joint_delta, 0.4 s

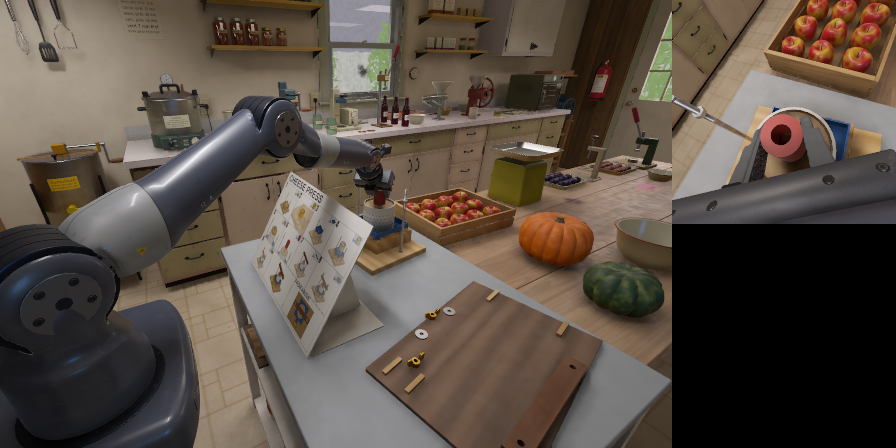R joints -25 75 30 17 31 157, 791 371 184, 57 43 -70, 60 -80 0, 38. Torso joints 577. Base. Camera 206 -409 541, 43 79 -43, 88 -48 -1

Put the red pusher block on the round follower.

R500506501503493496494 B500500500
